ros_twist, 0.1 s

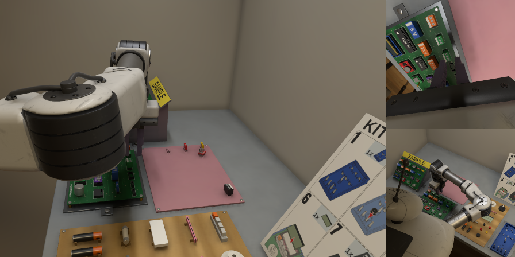R 678 117 917, 0 0 -100, 96 -29 -1, 19. Camera 496 -552 1293, 41 81 -41, 91 -42 7

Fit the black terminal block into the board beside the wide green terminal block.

twist: {linear: {x: 0.121, y: -0.100, z: 0.006}, angular: {x: 0.00, y: 0.00, z: -1.94}}
gripper: {position: 0.022}
